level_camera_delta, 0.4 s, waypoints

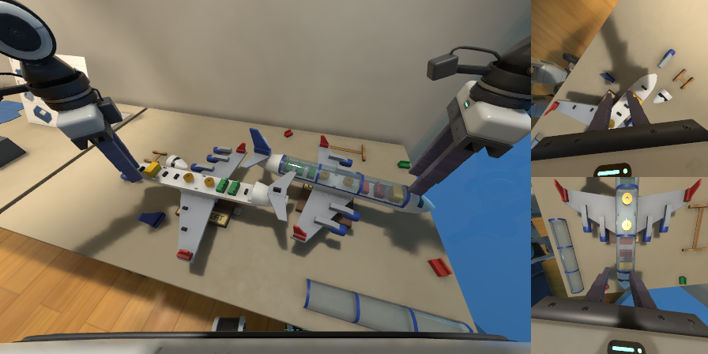R 312 275 235, 0 100 0, 49 0 87, 45. L -311 302 285, 0 100 1, -55 -1 83, 33. Base. Head 0 49. Camera 475, 0 75 66, 100 0 0

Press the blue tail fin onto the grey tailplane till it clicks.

R500500500501500501500 L499521464500431500500 B500500500 E500500
